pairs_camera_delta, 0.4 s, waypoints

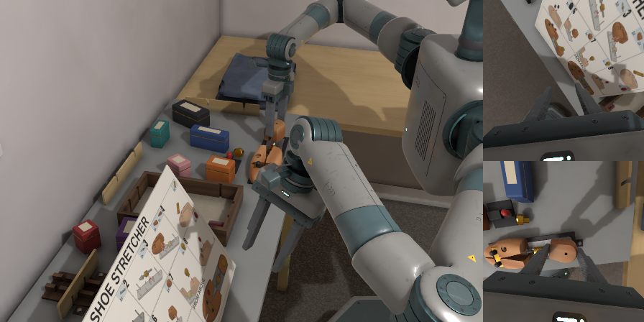R 105 -106 1687, -3 84 54, 49 -46 74, 69. L 42 175 1027, -31 82 48, -76 -52 39, 60. Base. Camera 905, 2 -83 -55

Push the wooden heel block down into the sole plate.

R: position x=+2 y=+0 z=+0 rotation rx=+0.8 ry=-8.7 rz=-6.0 grip=-10 | L: position x=+0 y=+0 z=+0 | base forward=+0 left=+0 turn_left=+0.0
